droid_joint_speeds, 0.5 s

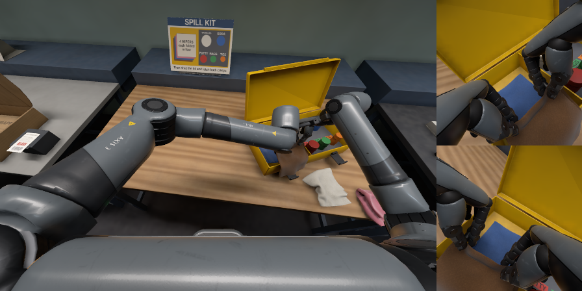R joints 11 51 -3 106 67 -90 4, 502 -348 145, -39 10 -91, 87 36 -33, 0, tips 16 37 124, 24 53 126, 6 55 124, -14 42 57. L joints 81 5 -86 83 57 -69 112, 475 -260 143, -28 -29 -91, -95 -8 32, 0, tips 16 -36 125, 24 -52 125, 6 -51 125, -14 -43 56. Torso joints 711. Base. Head 0 55. Camera 122 0 655, 57 0 -82, 0 -100 0

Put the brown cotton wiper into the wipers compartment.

[0.05, -0.07, -0.11, -0.16, -0.07, 0.12, -0.08, 1.00, 0.000, 0.000, 0.000, 0.000, 0.000, 0.000, 0.000, 0.000, 0.000, 0.000, 0.000, 0.000, -0.07, -0.05, -0.07, -0.16, -0.06, 0.10, -0.06, 1.00, 0.000, 0.000, 0.000, 0.000, 0.000, 0.000, 0.000, 0.000, 0.000, 0.000, 0.000, 0.000, 0.000, 0.000, 0.000, 0.000, 0.00, 0.00]
